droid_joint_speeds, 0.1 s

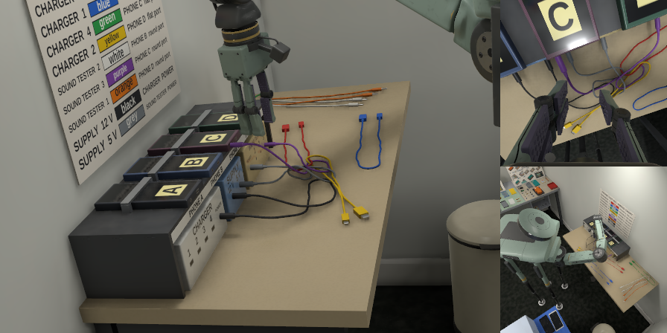R joints 5 111 -79 109 112 -97 82, 497 344 960, 4 -6 -100, 42 -90 7, 42. Torso joints 619. Base. Camera -564 892 1360, 83 -40 -38, -49 -86 -17

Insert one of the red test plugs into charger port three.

[0.54, -0.04, 0.00, 0.02, 0.03, -0.03, 0.00, 0.65, 0.013, 0.000, 0.000, 0.00]
